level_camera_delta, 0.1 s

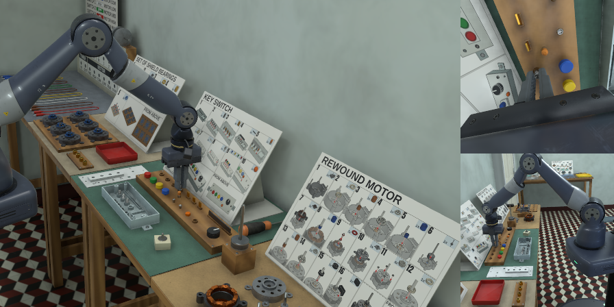R -98 701 1413, 0 100 0, -84 0 -55, 9. Base. Camera 747, 3 38 92, 100 -8 0

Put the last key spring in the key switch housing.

R500497500500500500497 B500500500
